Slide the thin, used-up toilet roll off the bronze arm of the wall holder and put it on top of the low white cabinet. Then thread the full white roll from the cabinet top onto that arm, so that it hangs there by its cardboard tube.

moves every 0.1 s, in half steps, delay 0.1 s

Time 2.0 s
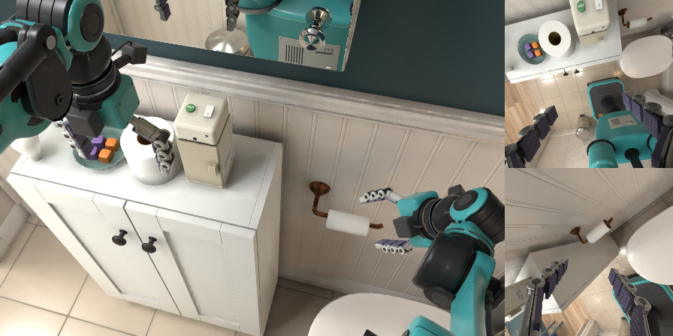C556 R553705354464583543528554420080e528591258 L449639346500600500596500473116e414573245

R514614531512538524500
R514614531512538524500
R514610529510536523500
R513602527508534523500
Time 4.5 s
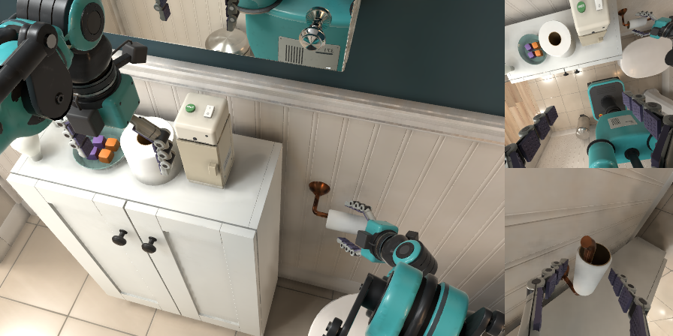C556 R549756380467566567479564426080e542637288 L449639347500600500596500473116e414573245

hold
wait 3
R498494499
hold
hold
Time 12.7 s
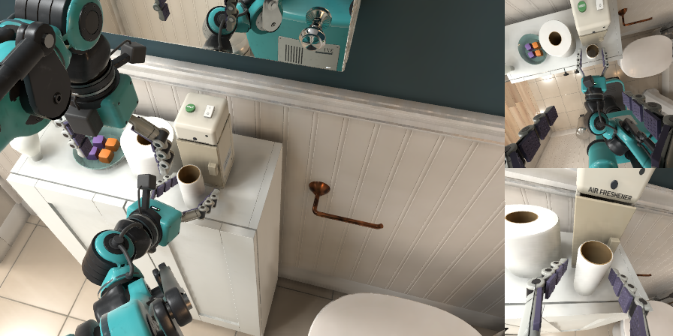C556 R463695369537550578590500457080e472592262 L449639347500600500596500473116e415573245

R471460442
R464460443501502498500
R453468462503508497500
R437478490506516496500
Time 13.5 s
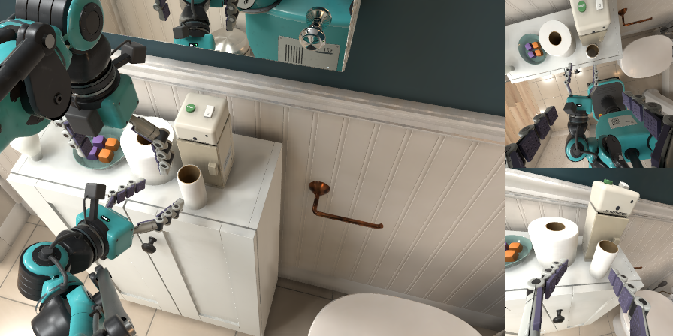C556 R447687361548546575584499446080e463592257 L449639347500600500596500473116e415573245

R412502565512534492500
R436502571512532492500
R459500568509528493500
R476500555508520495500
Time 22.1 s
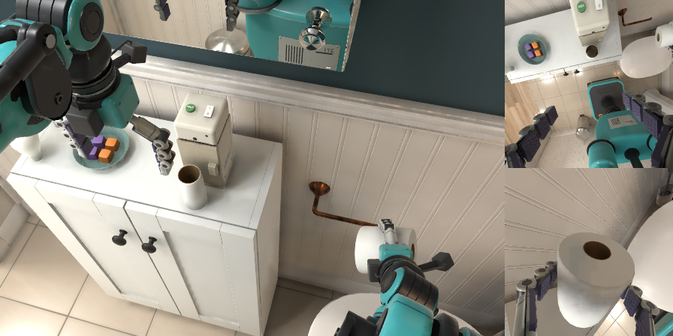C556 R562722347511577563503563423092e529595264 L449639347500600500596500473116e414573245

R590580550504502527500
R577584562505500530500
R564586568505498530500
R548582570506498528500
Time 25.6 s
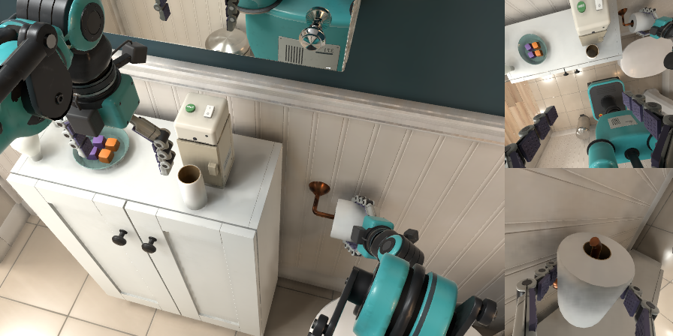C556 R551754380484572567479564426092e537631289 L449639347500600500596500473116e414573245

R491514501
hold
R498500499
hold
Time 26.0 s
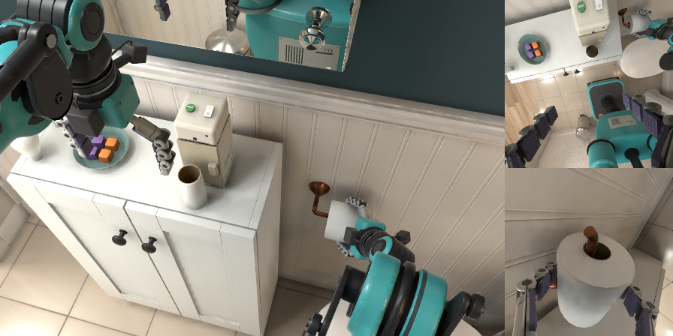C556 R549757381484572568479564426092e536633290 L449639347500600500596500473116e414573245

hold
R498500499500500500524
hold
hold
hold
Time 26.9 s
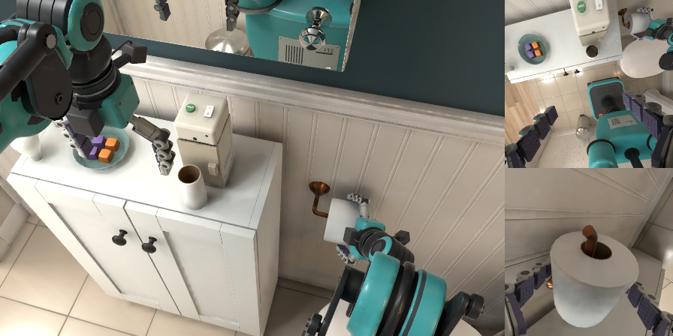C556 R549757381483572567479564426116e536634290 L449639347500600500596500473116e414573245

R507466471
R510454459
R512442447
R514430437
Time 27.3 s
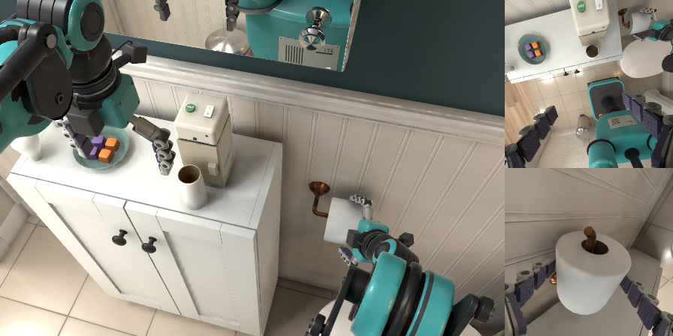C556 R550753377484572567479564426116e536629288 L449639347500600500596500473116e414573245

R514424430
R515422429
R515430435
R511444449
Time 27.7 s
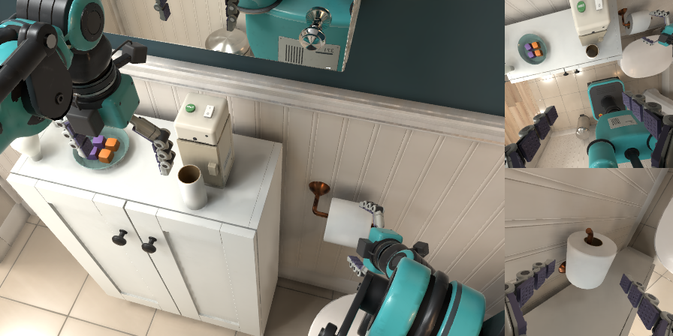C556 R552741366484572567479564426116e537617280 L449639346500600500596500473116e414573245

R507462466
R505478483
hold
hold
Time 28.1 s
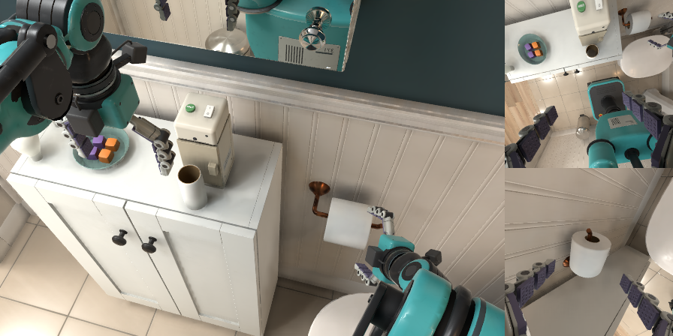C556 R554734359484572567479564426116e538610275 L449639346500600500596500473116e414573245

hold
hold
hold
hold
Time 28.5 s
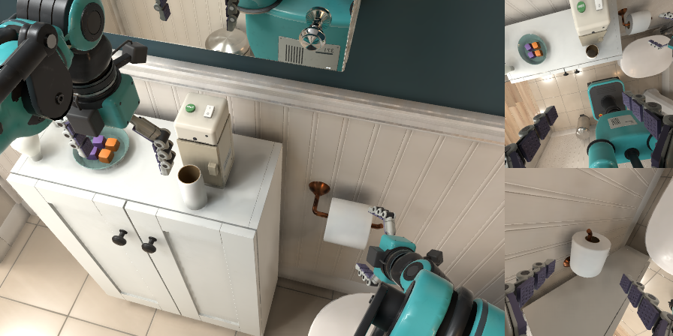C556 R554734359483572567479564426116e538609275 L449639347500600500596500473116e414573245

hold
hold
hold
hold
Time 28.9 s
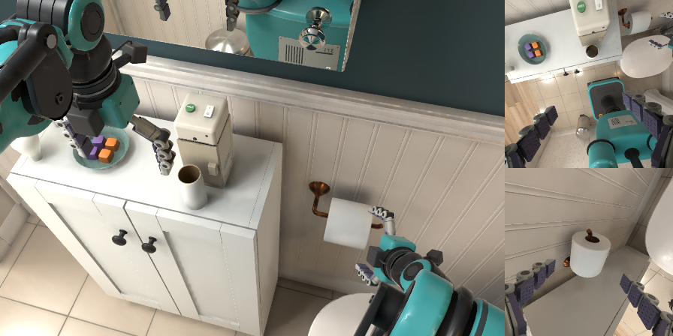C556 R554734359483572567479564426116e538609275 L449639347500600500596500473116e414573245

done
